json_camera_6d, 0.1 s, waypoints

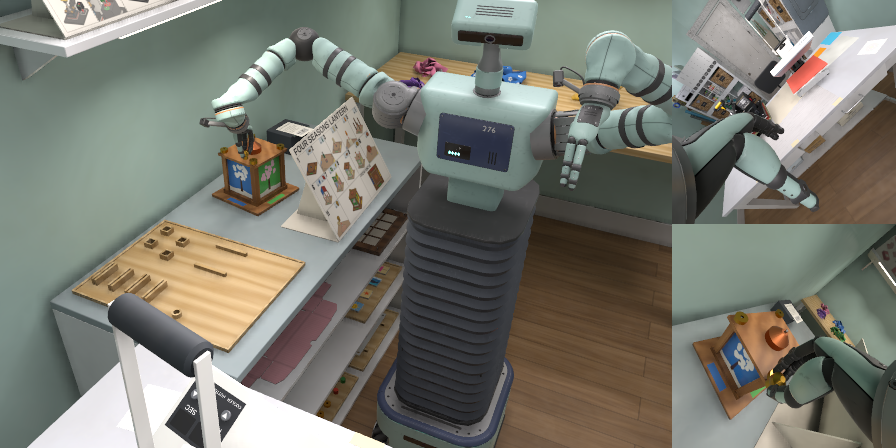R -265 -209 1814, 0 84 55, 30 -52 80, 14, tips 13 25 104, 20 52 105, 5 52 105. L 412 -95 1093, 0 83 55, 44 -49 75, 81, tips 13 10 103, 18 -89 104, 3 -90 105. Base. Camera 1036, 0 -83 -55
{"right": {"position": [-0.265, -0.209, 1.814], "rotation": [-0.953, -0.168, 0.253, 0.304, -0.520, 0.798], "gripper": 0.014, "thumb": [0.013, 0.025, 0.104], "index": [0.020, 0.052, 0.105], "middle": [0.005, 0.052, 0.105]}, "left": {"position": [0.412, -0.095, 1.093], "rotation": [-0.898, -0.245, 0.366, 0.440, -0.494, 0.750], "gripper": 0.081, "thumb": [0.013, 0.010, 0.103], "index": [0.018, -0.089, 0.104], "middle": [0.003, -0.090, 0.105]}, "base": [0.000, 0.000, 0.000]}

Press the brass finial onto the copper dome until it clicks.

{"right": {"position": [-0.263, -0.252, 1.851], "rotation": [-0.886, -0.255, 0.387, 0.464, -0.487, 0.740], "gripper": 0.000, "thumb": [0.014, 0.042, 0.099], "index": [0.019, 0.043, 0.102], "middle": [0.004, 0.044, 0.101]}, "left": {"position": [0.412, -0.095, 1.093], "rotation": [-0.899, -0.244, 0.365, 0.439, -0.496, 0.749], "gripper": 0.081, "thumb": [0.013, 0.010, 0.103], "index": [0.018, -0.089, 0.104], "middle": [0.003, -0.090, 0.105]}, "base": [0.000, 0.000, 0.001]}
